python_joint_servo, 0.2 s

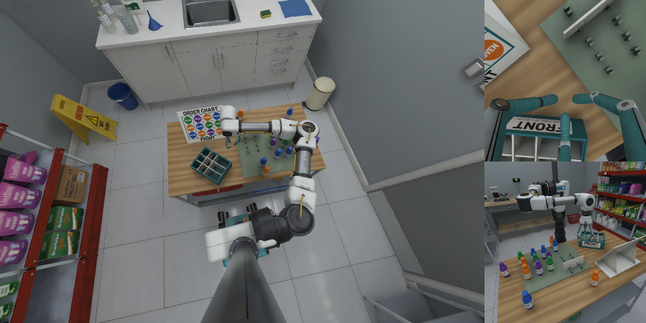R joints 87 33 -88 109 86 -90 -123, 555 -68 924, 0 0 -100, -94 -33 0, 26, tips 0 -19 200, 17 10 200, -17 10 200. Torso joints 355. Base. Camera 63 -19 1855, 36 -9 -93, -24 -97 0
arm.servo_j([1.520, 0.584, -1.539, 1.910, 1.492, -1.577, -2.155])
arm.gripper.move(0.026)
arm.move_thumb(0.000, -0.019, 0.200)
arm.move_index(0.017, 0.010, 0.200)
arm.move_middle(-0.017, 0.010, 0.200)
torso.move(0.355)
base.move(0.000, 0.000, 0.000)

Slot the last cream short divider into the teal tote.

arm.servo_j([1.510, 0.662, -1.530, 1.824, 1.489, -1.577, -2.135])
arm.move_thumb(0.000, -0.020, 0.200)
arm.move_middle(-0.017, 0.010, 0.199)
